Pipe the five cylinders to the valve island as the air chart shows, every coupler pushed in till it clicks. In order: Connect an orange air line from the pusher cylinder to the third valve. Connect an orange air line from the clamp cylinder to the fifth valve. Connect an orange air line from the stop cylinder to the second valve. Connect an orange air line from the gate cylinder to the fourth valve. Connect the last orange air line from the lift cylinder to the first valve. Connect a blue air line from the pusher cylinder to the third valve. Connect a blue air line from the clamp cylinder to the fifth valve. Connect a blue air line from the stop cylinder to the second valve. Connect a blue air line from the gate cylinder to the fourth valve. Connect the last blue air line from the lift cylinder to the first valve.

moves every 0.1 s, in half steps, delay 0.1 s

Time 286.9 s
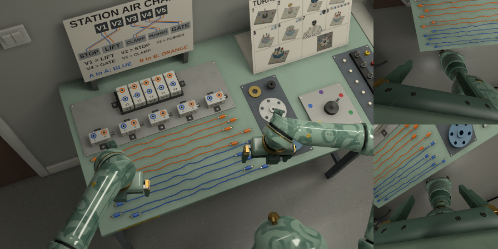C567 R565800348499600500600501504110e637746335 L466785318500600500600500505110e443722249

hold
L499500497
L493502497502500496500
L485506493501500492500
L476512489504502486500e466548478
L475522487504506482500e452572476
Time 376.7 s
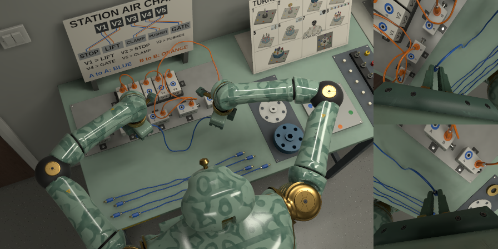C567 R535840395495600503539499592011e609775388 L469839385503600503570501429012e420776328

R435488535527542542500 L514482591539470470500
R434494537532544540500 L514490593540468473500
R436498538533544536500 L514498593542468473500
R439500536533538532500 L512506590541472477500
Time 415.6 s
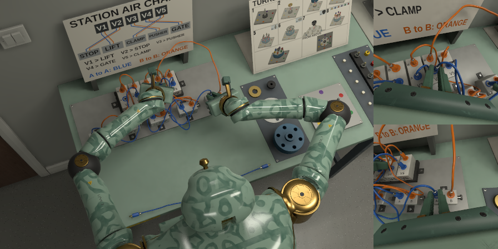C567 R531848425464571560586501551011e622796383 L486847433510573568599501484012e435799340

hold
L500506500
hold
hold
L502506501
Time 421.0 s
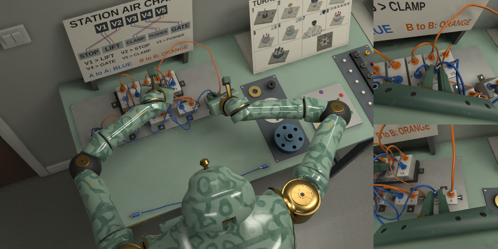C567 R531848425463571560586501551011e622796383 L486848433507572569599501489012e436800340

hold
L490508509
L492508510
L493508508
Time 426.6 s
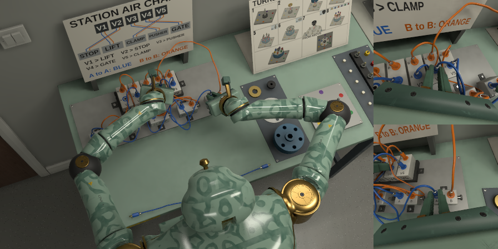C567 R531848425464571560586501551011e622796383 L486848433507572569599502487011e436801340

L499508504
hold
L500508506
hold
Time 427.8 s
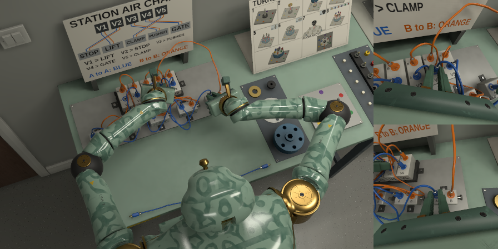C567 R531848425464572560586500551011e622796383 L486848434506572569599503488011e437801340

L515508499
L516506498
L517508496
L515508495497500497500
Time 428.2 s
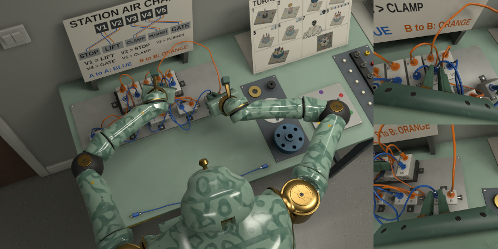C567 R531848425464572560586500551011e621796383 L486848434505572569599504489011e437801341

L510506495497496497500
L506508496
L503508497497500497500
L501506498
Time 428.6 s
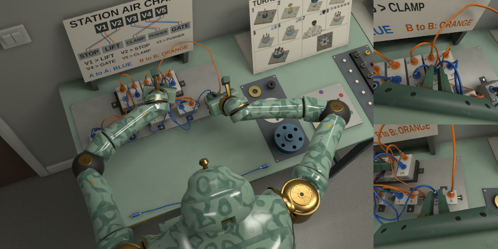C567 R531848425464572560586500551011e622796383 L486848434503572570600504492011e438801341

L501508498
L498508499
hold
L497508501
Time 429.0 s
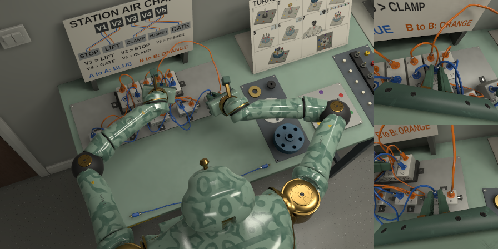C567 R531848425464571560586501551011e622796383 L486848434504572569600503492011e437801341

L498506499
L501508498
L500508496
hold
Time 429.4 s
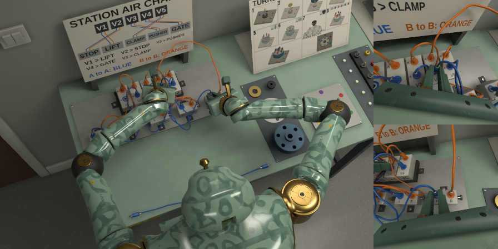C567 R531848425464571560586501551011e622796383 L486848434504572569600502492011e437801341

L501506496
L502506494
L504508495
hold
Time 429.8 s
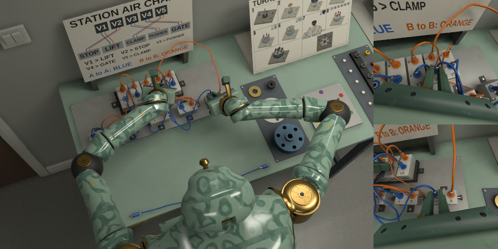C567 R531848425464572560586501551011e622796383 L486848433504572569600503492010e437801340

L503506493
L504508491
L504508491
L502506490
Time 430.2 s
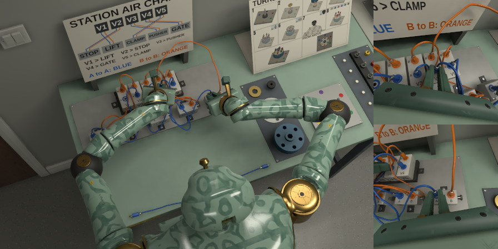C567 R531848425464572560586501551011e622796383 L486848433503571570600503492010e436801340

L502506488
L500508489
L500508494
L501506496
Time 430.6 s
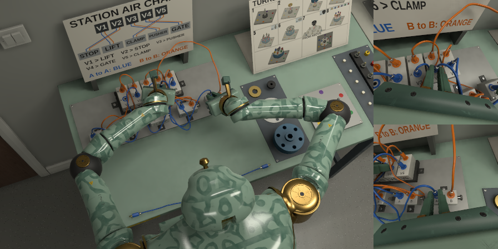C567 R531848425464572560586501551011e622796383 L486848432504571570600503492010e436801340

L500506500
L501508503
L500508504
L500506504
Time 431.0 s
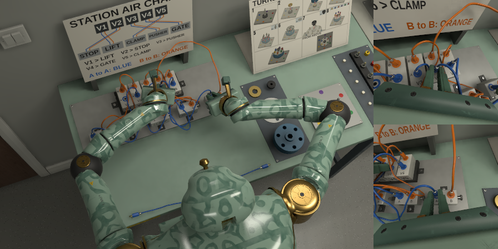C567 R531848425464571560586500551011e622796383 L486848432504572569600503492010e436801340

hold
L499506502
hold
L499506504
L497506503
L495508502
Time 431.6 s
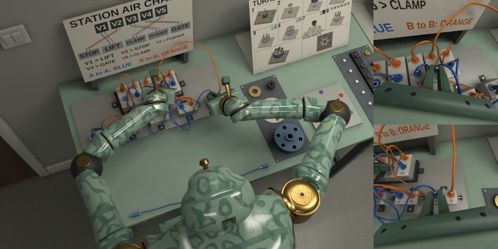C567 R531848425464571560586500551011e622796383 L486848432504573569600502492010e437801340

L493506502
L490506503
L490508505
L488508504
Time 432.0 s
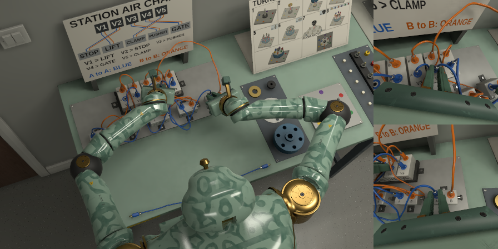C567 R531848425464571560586501551011e622796383 L486848432505572569600502491010e436801340

L483506504
L483506506
L483508506
L483508506
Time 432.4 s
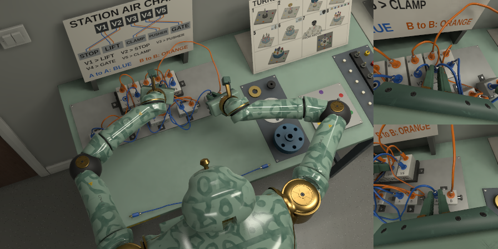C567 R531848425463571560586501551011e622796383 L486848433506573569600501490010e436801340

hold
hold
R501512498 L483514506
R501518498 L483520506
R500526500 L483528506
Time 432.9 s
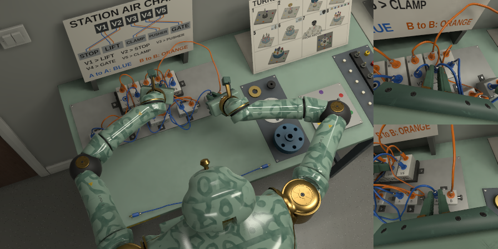C567 R531848425463571560586501551011e622796383 L486848433507572569599500490010e436801340

R500530500 L483534506
R499528502 L483536506
R499520502 L483532506
R499510502e497490503 L483520506
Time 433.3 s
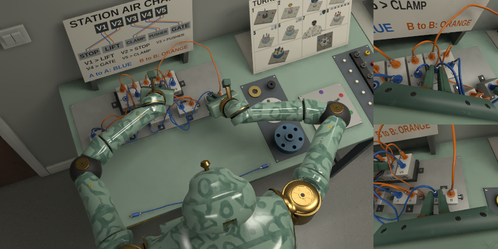C567 R531850425463570561586500551011e622798383 L486849433507570571599501490010e435803339

R499498502 L483510506
R499496502 L483508504
hold
hold
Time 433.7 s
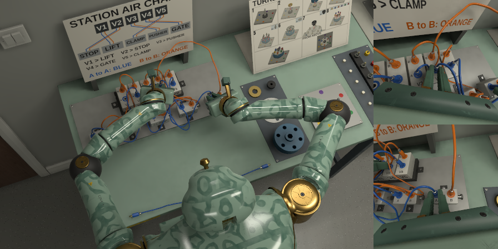C567 R531850425464572559586501551011e621796384 L486849433507572569599500490010e435802340

R500498500502500501510 L481512504
R500500500 L481520504
L483528504
L483538504
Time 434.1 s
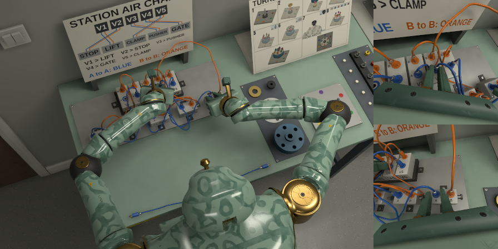C567 R531849425463571560586501552021e622796383 L486849433507572569599501490010e436802339

R497504503 L483540504
L481534504
L481520504492496503500
L481506504
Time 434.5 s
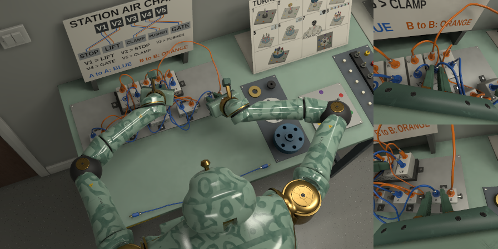C567 R532849425463571560586501551021e622796383 L486849433506570571599501490010e435803339

L481504504
hold
hold
hold
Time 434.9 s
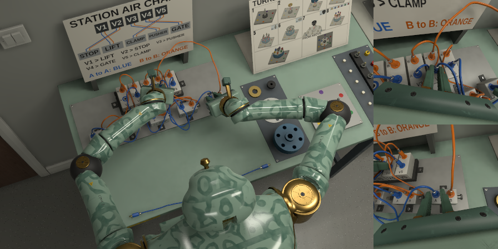C567 R531850425463571560586501551021e622796383 L486849433507572569600500490010e436802340

L482502502
hold
R496500500
R496502500
hold
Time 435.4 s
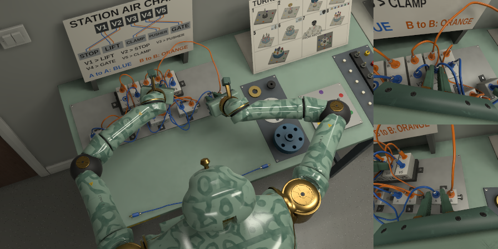C567 R531850425463571560586501551021e621796383 L486849433507572569600500490010e436802340

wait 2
L481500504
L481498504
L483494504
L483492504
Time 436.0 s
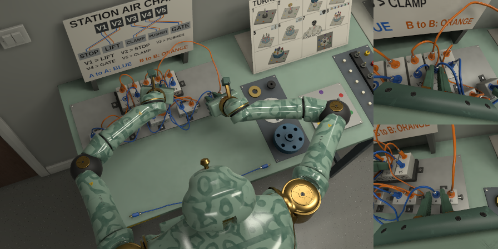C567 R531850425463571560586501551021e621796383 L486849433507573568600500490010e436802340

hold
hold
hold
L483490504
L483486504
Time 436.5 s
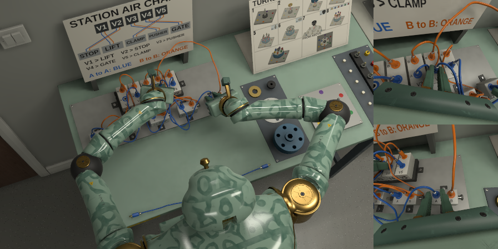C567 R531850425463571560586501551021e621796383 L486849433507573568600500490010e436802340

L483484504
L483484504
hold
L483494504
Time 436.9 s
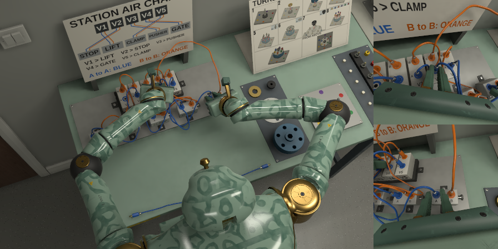C567 R531850425463571560586501551021e621796383 L485847433506573568600500491010e436801340

hold
hold
R501498498
hold
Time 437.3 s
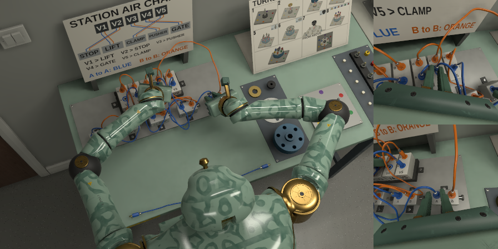C567 R531850425463572560586501552021e621796384 L483847434504573569600502492010e435801340

L501498498
L505496498
L510496495
L516496491501500503500
L520498486
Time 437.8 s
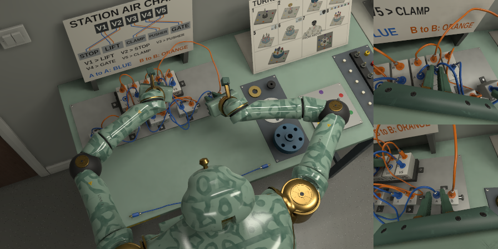C567 R531850425463572560586501551021e621796384 L485847433504573569600502492010e436801340

L522498487501500503500
L522498487501500503500
L519498490501500503500e507492505
L514498492
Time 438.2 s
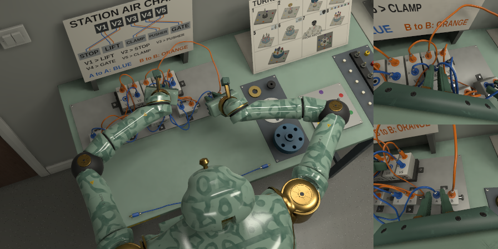C567 R531850425463572560586501551021e621796384 L489846431503572569600504492010e437801341

hold
hold
hold
hold
L497500501
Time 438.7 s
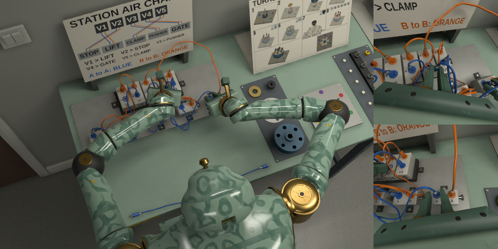C567 R531850425463572560586501551021e621796384 L491846430502572570600505492010e438800341

L495502502
L494502504
L494502504
L492502505
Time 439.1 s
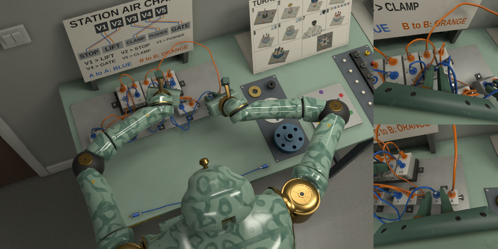C567 R531850425464572560586501551021e621796384 L490847431502572570600505492010e438800341

L490500505
L489498506
L489498506
L492498505
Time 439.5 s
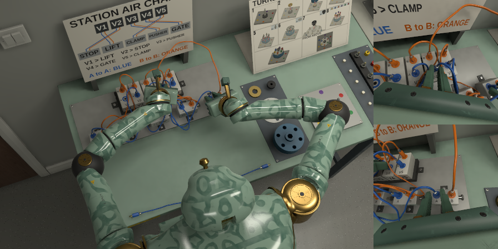C567 R531850425464572560586501551021e621796383 L487847432502572569600505492010e438800341

L492498505
hold
L497500501
hold
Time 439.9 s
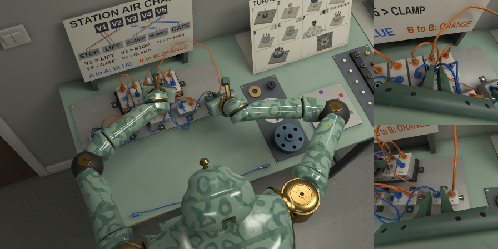C567 R531850425463572560586501551021e621796383 L486847433502572569600505492010e437800341

hold
L501502498
L499506497
L499510497
L499514497
L498516499
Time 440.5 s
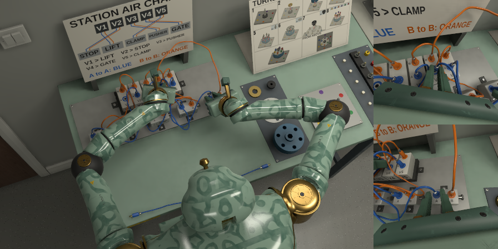C567 R531850425463571560586501551021e621796383 L486847433502571570600505492010e437801340

L498518499
hold
hold
L498508499496500500500
L499498497
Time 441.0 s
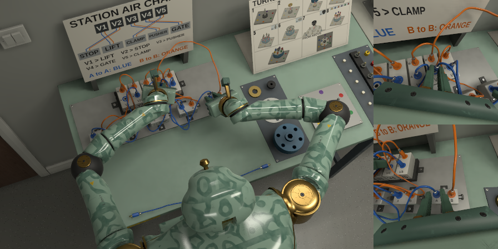C567 R531850425463571560586501551021e621796384 L486847433503570571600505492010e437801340

L500496496
hold
L501500496
L501508498
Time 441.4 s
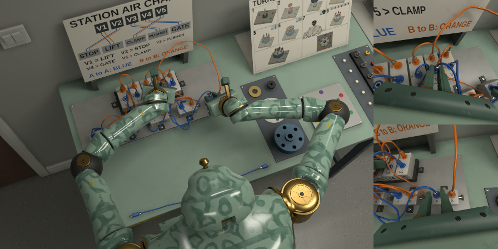C567 R531850425463572560586501551021e621796384 L486847433502572570600505492010e437800340

L500512500
L500512500
hold
L500508500
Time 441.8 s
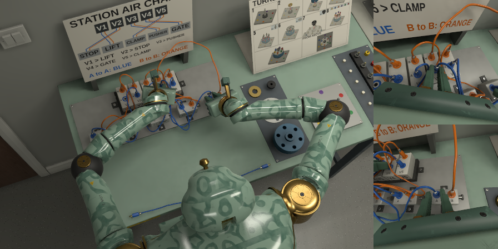C567 R531850425463571560586501551021e621796383 L486848433503571570600505492010e437801340

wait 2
L498508499
hold
L500504500
L500502500497500501511
L500500500
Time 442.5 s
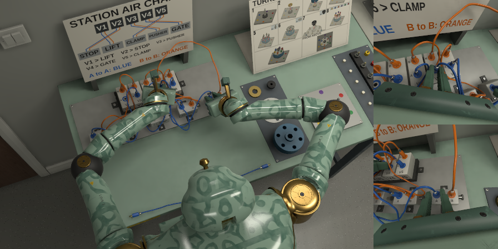C567 R531850425463572560586501551021e621796383 L486848433503571570600505492013e437802340

hold
hold
L499498497
L499498491497496497500
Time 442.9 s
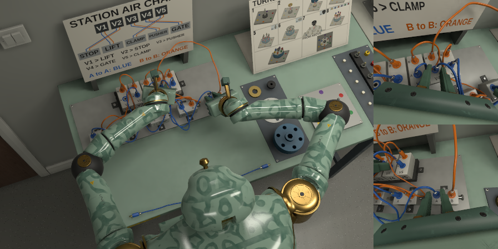C567 R531850425463572560586501551021e621796384 L486848433502572570600505491021e437801340

L499498485494494493500
L501498487495496496500
hold
hold
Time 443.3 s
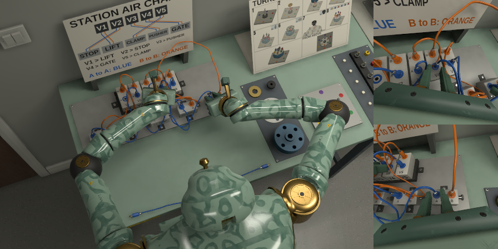C567 R531850425463572560586501551021e621796384 L486848431503574568600502494021e436801340

hold
L499498497
hold
L502500494
L504504491501500498500
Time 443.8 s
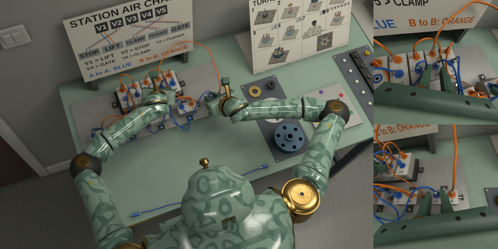C567 R531850425463572560586501551021e621796383 L486848430502574567600502494021e436801340

L504510491
L501512496
L500508500
L500504506
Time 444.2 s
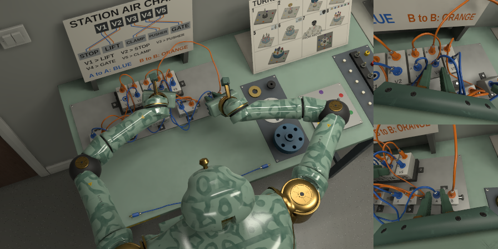C567 R531850425463572560586501551021e621796384 L486850429503574568600501494021e435802339

L499500513
L497500518
L498498523
L498498523e517490511
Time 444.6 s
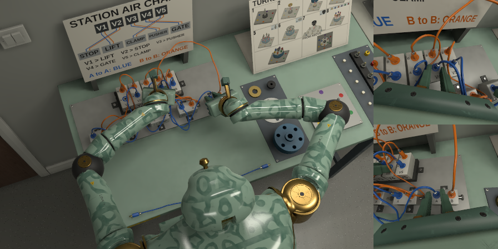C567 R531850425464572560586501551021e621796384 L486851433503574568600501494021e437803340

L497494518e512490507
L499490508
L501486498
L500486494
